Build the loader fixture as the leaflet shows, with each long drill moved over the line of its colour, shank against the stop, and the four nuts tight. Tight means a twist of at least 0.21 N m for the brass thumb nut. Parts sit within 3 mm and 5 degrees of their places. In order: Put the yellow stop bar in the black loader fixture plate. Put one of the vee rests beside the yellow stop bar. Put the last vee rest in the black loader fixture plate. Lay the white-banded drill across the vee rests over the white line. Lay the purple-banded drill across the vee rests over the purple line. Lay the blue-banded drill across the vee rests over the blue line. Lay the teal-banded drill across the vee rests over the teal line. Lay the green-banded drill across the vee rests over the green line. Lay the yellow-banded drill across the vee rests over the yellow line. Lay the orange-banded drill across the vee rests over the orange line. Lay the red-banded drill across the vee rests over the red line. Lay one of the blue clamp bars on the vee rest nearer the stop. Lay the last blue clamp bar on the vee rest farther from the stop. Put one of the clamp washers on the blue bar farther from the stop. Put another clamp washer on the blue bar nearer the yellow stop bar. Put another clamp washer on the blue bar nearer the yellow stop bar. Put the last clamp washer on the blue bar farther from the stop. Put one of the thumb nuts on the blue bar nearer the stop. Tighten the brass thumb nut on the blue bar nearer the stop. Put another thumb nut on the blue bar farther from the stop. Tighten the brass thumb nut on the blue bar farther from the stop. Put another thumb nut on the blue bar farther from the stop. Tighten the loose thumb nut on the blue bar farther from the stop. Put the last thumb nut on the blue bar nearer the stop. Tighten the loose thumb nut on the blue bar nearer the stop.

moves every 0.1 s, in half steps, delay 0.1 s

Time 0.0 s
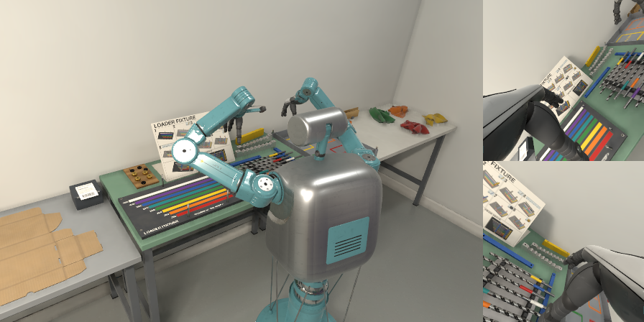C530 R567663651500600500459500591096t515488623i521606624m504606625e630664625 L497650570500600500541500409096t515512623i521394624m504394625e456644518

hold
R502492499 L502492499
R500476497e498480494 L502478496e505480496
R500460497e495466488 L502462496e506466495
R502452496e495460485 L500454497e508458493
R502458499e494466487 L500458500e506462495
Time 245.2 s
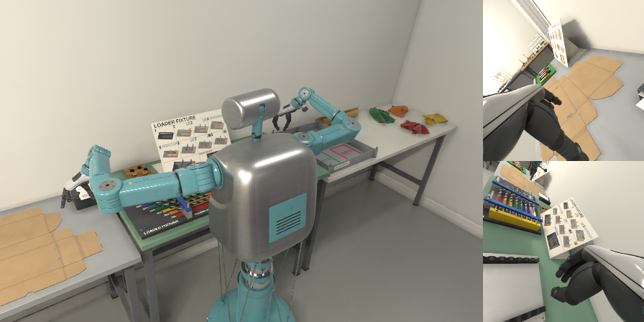C530 R557682662499600500402499518019t515530625i524563625m507564626e632659614 L339714529499600499583502556072t515512623i515394624m506456574e398667480

B513561500
B512557500
B511552500
B510547499
B509542499
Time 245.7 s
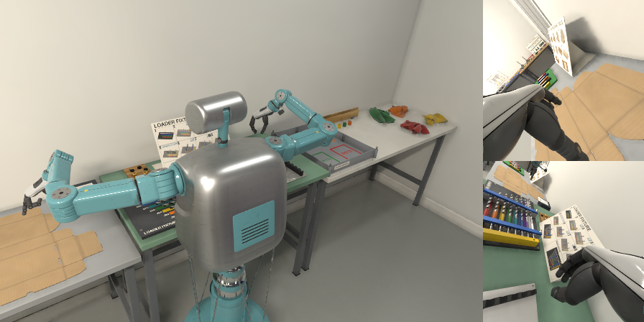C530 R527682649500600500402500518019t515530625i524563625m507564626e601659601 L309714517499600499583502556072t515512623i515394624m506456574e367667467

B507536500
B506530500
B505523500
B503516500
B502508500
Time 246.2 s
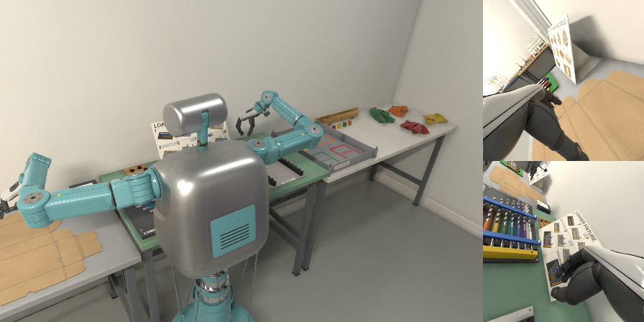C530 R511682643500600500402500519019t515530625i524563625m507564626e584659594 L293714511499600499583502555072t515512623i515394624m506456574e350667460

hold
hold
hold
hold
hold
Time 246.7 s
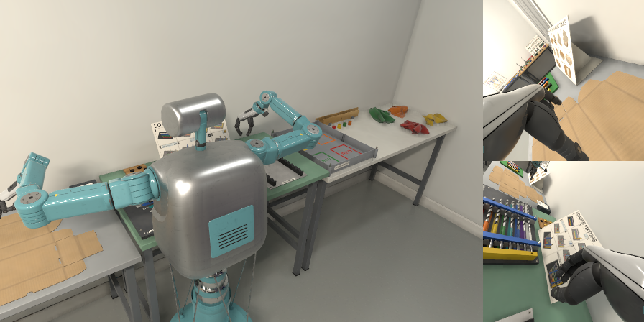C530 R511682642499600500402499519019t515530625i524563625m507564626e582659593 L293714510499600499583502555072t515512623i515394624m506456574e348667460

hold
L521500509500512500500
L540500518499526498500
L553500525497534500500
L559500531496536498500
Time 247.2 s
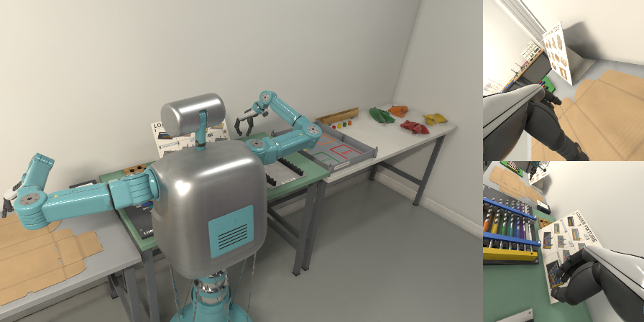C530 R511682642499600500402499519019t515530625i524563625m507564626e582659593 L298714513499600498589502545072t515512623i515394624m506456574e349666458

L560500533497538497500
L560500536497538497500i500501500
L557500538497538497500t500495502i500505502m500500499
L558500542497538497500t500498501i500502501m500500499
L556500547497538500500m501500500
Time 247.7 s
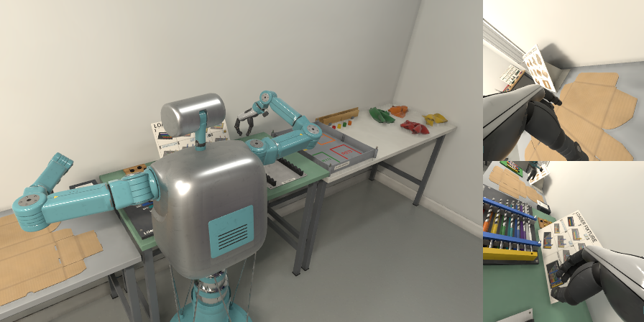C530 R511682642499600500402499519019t515530625i524563625m507564626e582659593 L313714522499600495599502513069t515510624i515397624m506456574e350665454

L554500551497538500500t500499500i500501500m500500501
L553500555497538500500
L551500559496538498500t500497500i500502500
L549500563497538500500t500494502i500502501m500500499
L547500570497538500500t500497500i500498499m500500499e488512545
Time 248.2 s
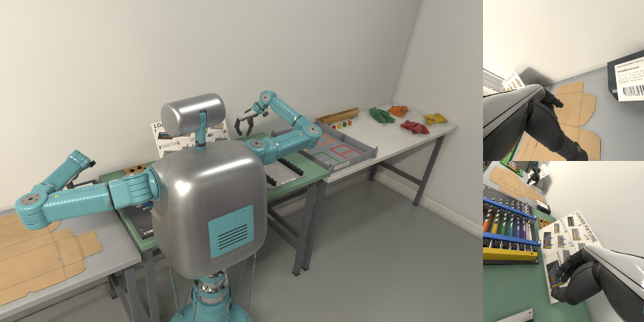C530 R511682642500600500402499519019t515530625i524563625m507564626e582659593 L327714536497600493598501478063t515507624i515403626m506456575e348668459

L545500577497538500500t500497500i500497499
L544500584497538500500t500493501i500502501m500500498
L542502588496538501500t500499500i500503500m500500501
L542500591497540503500t500498499m500500501
L542500591498538501500t500502499i500502499
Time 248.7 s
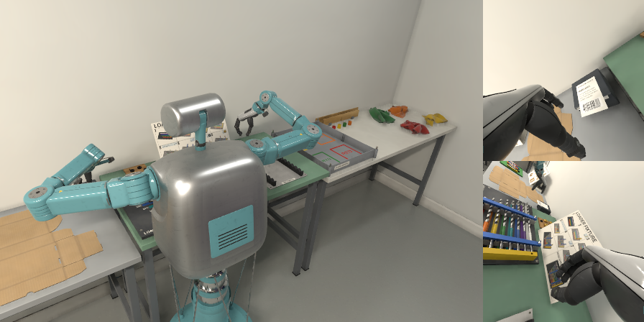C530 R511682642500600500402500519019t515530625i524563625m507564626e582659593 L339714557493599491584501446056t515501626i515405626m506456574e345673475

L542500591498538501500t500497499i500504499
L540500592497538503500t500496500e505506573
L540500592498538504500t500495499i500505498e507502573
L542500591500538503500t500496497i500506493e512502572
L542500591500538503500t500495494i500505493
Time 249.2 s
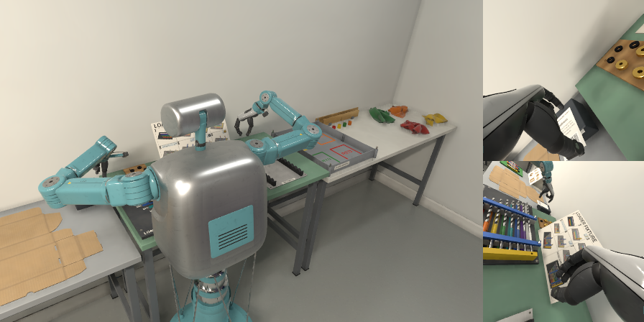C530 R511682642500600500402500519019t515530625i524563625m507564626e582659593 L349714581488599491561500420048t515497624i515411624m506456574e346675494

L542498591500538503500t500496493i500504492
L542500591498540504500t500494491i500504493
L542500591498540504500t500495491i500504493
L542500591500538503500t500495491i500504492
L540500589500538503500t500495493i500504494
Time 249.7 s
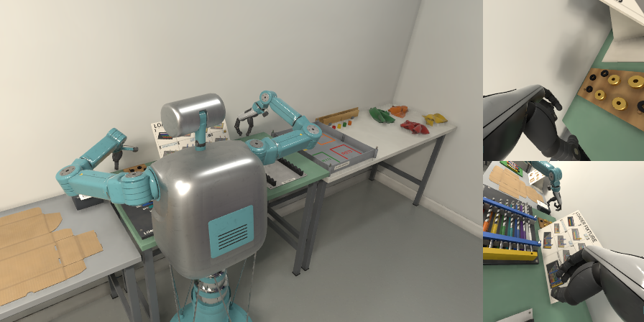C530 R511682642500600500402500519019t515530625i524563625m507564626e582659593 L360714605483598494529500404035t516488612i516420612m506456574e352676514

L540500589501538504500t501494496i501504497
L542500591501538504500t501495498i501505500e545488567
L540506589501538504500t501496499i501505500e552488569
L536522585503536503500t500496499i500505500e558498564
L533544572501532502500t500496500i500505500e560510557
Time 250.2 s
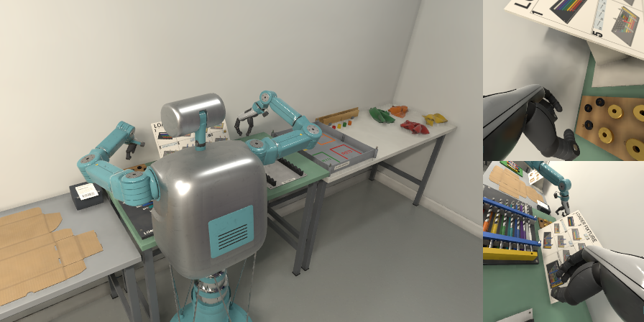C530 R511682642500600500402500519019t515530625i524563625m507564626e582659593 L370714629478598500495499400025t516481607i517427608m506456574e364674532

L521560548501520502500i500504500
L511566525501510502500
L502554509t500498500
L501536502t500499500
L499518498t500499499i500503499m500500499
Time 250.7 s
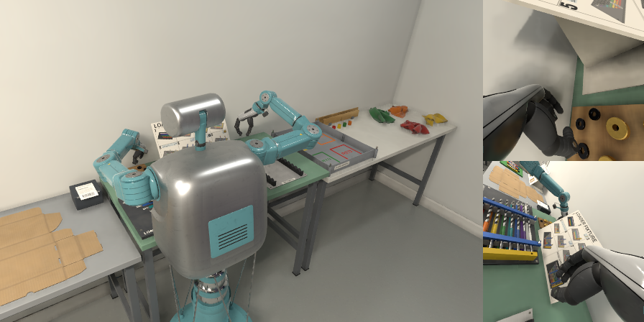C530 R511682642500600500402500519019t515530625i524563625m507564626e582659593 L374728638478597504482500402018t516477607i517431608m506456574e375678541

L499508498t501499500i500501500m500501500
Lt500498499i500502499m500500499
Lt501499500i500499500m500500501
Lt500499500
L500508500
L498522501
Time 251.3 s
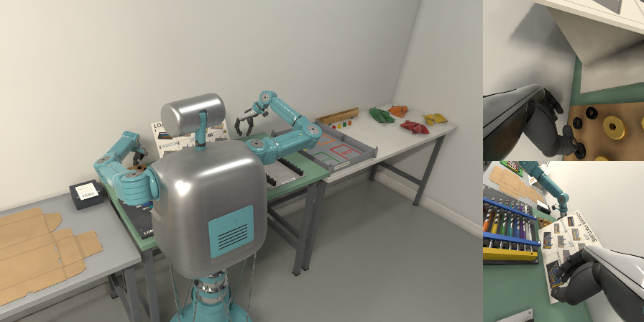C530 R511682642499600500402499519019t515530625i524563625m507564626e582659593 L374730638478597504482500402016t517475606i517432607m506457574e375680541

L498534501
L500534500
L500530500
L500524500
L500516500
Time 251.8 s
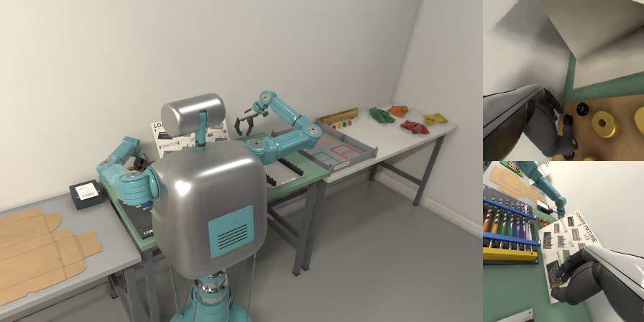C530 R511682642500600500402499519019t515530625i524563625m507564626e582659593 L374737638478597504482500402015t517475606i517432607m506457575e377683541

hold
hold
Lt500497500i500502501
Lt500495500i500504501
Lt501495500
Li501505500
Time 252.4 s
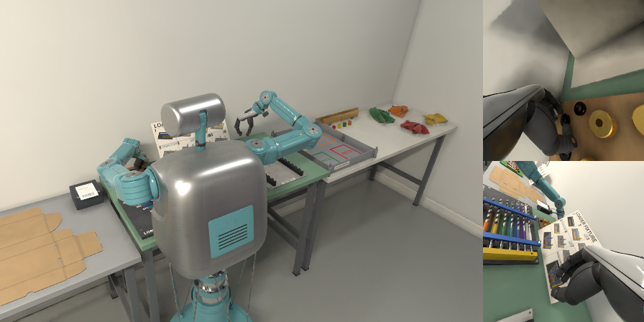C530 R511682642499600500402499519019t515530625i524563625m507564626e582659593 L374738638478597504482500402011t517471606i517434608m506457575e377684541

Li501505500
Lt500503500i500501500
Lt500501499i500502499m500500498
Lt500499498m500500497
Lt500497499i500504499m500500497
L500502500m500500497
Lm500500497
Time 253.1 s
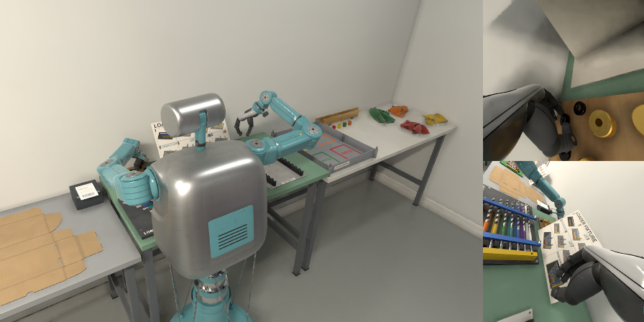C530 R511682642499600500402499519019t515530625i524563625m507564626e582659593 L374739638478597504482500402009t518471605i518437607m506457572e377684541

Lt500497500i501504499m500500497
Lm500500497
Lm500500497
L500492500
L500470500t500498499m500500497
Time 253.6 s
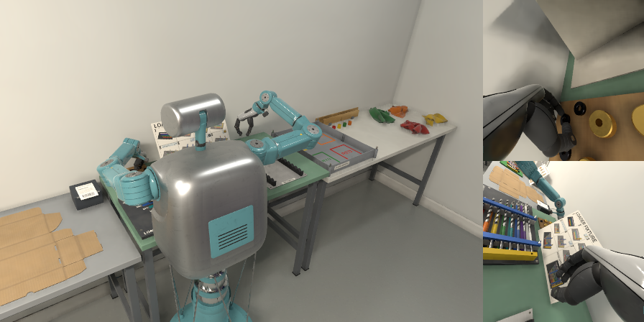C530 R511682642499600500402499519019t515530625i524563625m507564626e582659593 L374738638478597504482500402009t517470606i518437608m506456567e377684541

L500438500
L502406499
L513402484e467454486
L531416460500502500500
L549446434500504500500
